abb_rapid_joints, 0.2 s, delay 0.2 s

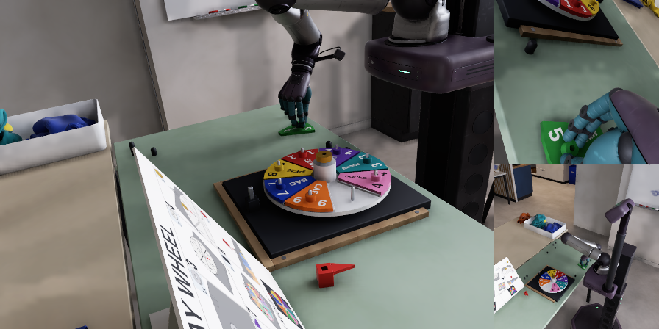R joints 1 80 -62 127 107 98 -169, 295 -166 23, 0 0 -100, 77 64 0, 11, tips 15 30 124, 24 56 125, 6 57 125, -10 40 61, -21 40 55. Torso joints 719. Base. Camera 758 813 448, -25 -86 -45, -93 34 -12
MoveAbsJ [0.9,80.0,-62.4,127.0,106.6,98.2,-168.6], vmax, fine, tool0;
g_MoveTo 11.2;
Set_thumb [15.2,30.5,124.3];
Set_index [23.7,56.0,125.2];
Set_middle [6.3,57.3,125.1];
Set_ring [-9.7,40.1,60.9];
Set_little [-21.3,39.9,54.9];
Set_torso [719.0];
Set_base [0.0,0.0,0.0];

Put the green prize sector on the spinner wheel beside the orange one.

MoveAbsJ [0.1,78.5,-64.6,127.8,104.6,99.1,-167.8], vmax, fine, tool0;
g_MoveTo 0.0;
Set_thumb [16.2,41.5,121.2];
Set_index [22.7,51.5,123.5];
Set_middle [6.2,52.7,123.1];
Set_ring [-9.7,41.2,57.2];
Set_little [-21.3,40.9,52.9];
Set_base [-0.1,-0.1,0.0];
